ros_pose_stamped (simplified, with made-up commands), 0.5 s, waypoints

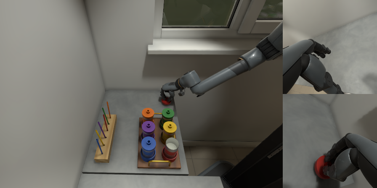R 214 -564 42, 1 -2 -100, 43 -90 2, 9, tips 17 31 123, 24 56 124, 6 58 124, -13 40 63. L 430 84 303, 0 0 -100, -100 0 0, 96, tips 17 13 122, 29 -106 123, 6 -107 125, -18 -107 121. Base. Camera 661 -81 686, -35 -64 -69, -87 49 -1
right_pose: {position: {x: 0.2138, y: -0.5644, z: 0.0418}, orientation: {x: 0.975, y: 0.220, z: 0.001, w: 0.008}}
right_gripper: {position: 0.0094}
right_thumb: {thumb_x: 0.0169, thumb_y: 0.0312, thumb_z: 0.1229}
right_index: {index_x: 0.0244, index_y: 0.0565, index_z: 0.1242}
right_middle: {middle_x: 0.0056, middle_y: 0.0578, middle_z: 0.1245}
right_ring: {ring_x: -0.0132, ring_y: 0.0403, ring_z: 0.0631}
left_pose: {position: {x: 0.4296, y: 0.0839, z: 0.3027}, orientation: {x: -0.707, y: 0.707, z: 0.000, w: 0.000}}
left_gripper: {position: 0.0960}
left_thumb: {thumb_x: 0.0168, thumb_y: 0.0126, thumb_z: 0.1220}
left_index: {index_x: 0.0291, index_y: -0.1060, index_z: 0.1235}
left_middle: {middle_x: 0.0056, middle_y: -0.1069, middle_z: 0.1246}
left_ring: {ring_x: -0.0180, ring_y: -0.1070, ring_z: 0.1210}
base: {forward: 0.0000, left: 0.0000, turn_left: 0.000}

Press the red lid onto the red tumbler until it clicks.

right_pose: {position: {x: 0.2606, y: -0.5017, z: 0.1261}, orientation: {x: 0.960, y: 0.282, z: 0.003, w: 0.008}}
right_gripper: {position: 0.0000}
right_thumb: {thumb_x: 0.0178, thumb_y: 0.0428, thumb_z: 0.1199}
right_index: {index_x: 0.0243, index_y: 0.0518, index_z: 0.1227}
right_middle: {middle_x: 0.0056, middle_y: 0.0512, middle_z: 0.1220}
right_ring: {ring_x: -0.0132, ring_y: 0.0408, ring_z: 0.0576}
left_pose: {position: {x: 0.4299, y: 0.0844, z: 0.3025}, orientation: {x: -0.707, y: 0.707, z: 0.000, w: 0.000}}
base: {forward: 0.0001, left: 0.0000, turn_left: 0.000}
